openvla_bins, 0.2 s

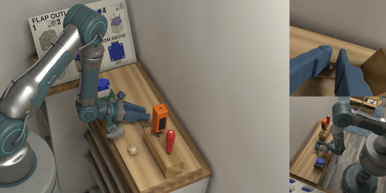R 3 77 1877, 86 13 49, 30 64 -71, 12. Base. Camera 1503, 4 -67 -74

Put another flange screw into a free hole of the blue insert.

129 129 129 128 128 128 34 128 128 128
